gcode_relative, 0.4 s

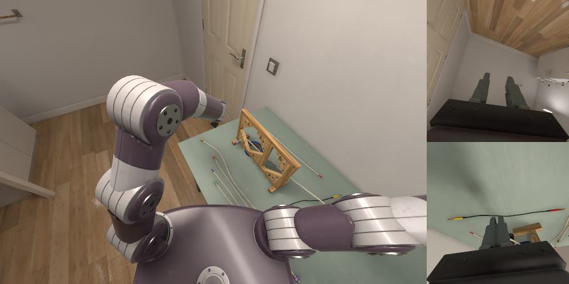R 153 -518 96, 40 13 -91, -31 95 0, 5. L 545 101 377, 72 49 -48, -61 79 -11, 36. Base. Head 0 54. Camera 14 -3 822, 59 0 -81, 0 -100 0

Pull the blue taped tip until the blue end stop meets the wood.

T1 G91 G1 X-8.1 Y-6.0 Z-0.2 A0.0 B0.0 C0.0 S0.0
